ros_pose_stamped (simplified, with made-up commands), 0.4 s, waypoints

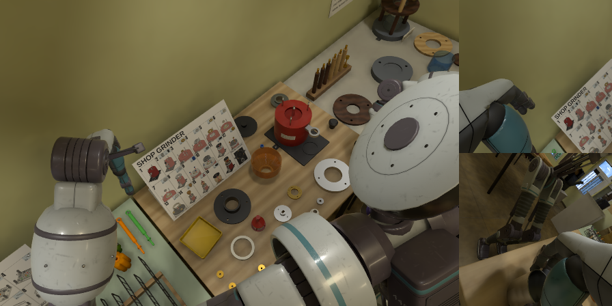R 440 -361 59, 18 18 -97, -71 70 0, 53, tips 22 21 153, 34 94 155, 9 94 154. L 517 479 509, 0 0 -100, -100 0 0, 119, tips 21 14 152, 30 -130 154, 6 -130 154. Base. Camera -4 361 1208, 51 -18 -85, -45 -89 -9
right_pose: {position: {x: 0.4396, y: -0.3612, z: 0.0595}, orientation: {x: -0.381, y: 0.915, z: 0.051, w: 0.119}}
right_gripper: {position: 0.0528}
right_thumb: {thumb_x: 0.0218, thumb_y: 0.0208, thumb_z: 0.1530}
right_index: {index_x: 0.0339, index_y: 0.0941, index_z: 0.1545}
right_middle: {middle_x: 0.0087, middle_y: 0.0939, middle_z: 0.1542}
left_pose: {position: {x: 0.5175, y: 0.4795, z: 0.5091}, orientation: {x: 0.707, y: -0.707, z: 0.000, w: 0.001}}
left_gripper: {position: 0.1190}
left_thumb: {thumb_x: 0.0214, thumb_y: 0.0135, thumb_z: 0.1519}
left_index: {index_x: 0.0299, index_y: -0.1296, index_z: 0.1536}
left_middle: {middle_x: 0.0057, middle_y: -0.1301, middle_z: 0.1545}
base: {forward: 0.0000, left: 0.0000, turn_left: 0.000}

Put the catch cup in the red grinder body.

right_pose: {position: {x: 0.4519, y: -0.3354, z: 0.0941}, orientation: {x: -0.356, y: 0.926, z: 0.047, w: 0.121}}
right_gripper: {position: 0.0378}
right_thumb: {thumb_x: 0.0226, thumb_y: 0.0326, thumb_z: 0.1521}
right_index: {index_x: 0.0328, index_y: 0.0873, index_z: 0.1537}
right_middle: {middle_x: 0.0087, middle_y: 0.0870, middle_z: 0.1534}
left_pose: {position: {x: 0.5173, y: 0.4796, z: 0.5092}, orientation: {x: 0.707, y: -0.707, z: 0.000, w: 0.001}}
base: {forward: 0.0001, left: 0.0000, turn_left: 0.000}
